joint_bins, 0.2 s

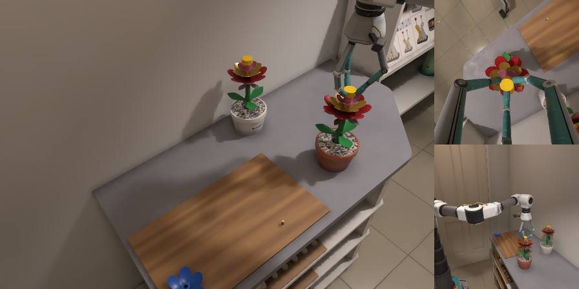R joints 90 56 -84 74 88 -95 0, 634 -497 1052, 0 0 -100, 95 31 0, 24, tips 0 -18 198, 16 10 198, -16 10 198. Torso joints 427. Base. Camera 324 190 1593, 55 -43 -71, -68 -73 -8

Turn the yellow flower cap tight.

129 127 128 127 129 128 212 14 128 128 128 128 128 128 128 128 128 127 128 128 128
